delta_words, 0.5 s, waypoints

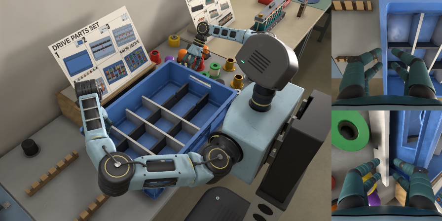R 111 934 1170, -37 83 -42, -55 -56 -62, 27, tips 19 -21 131, 19 22 131, -19 22 131, -19 -22 131. L -253 831 660, 0 100 0, 63 0 78, 19, tips 19 17 131, 19 -18 131, -19 -17 131, -19 18 131. Base. Camera 1021, 0 73 68, 100 0 0

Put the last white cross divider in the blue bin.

R left 4 down 30 near 4 tipaway 0 close 1i500500500m500500500r500500500 L down 1 near 1 close 1t500500499i500500500m500500500r500500500 B499500500
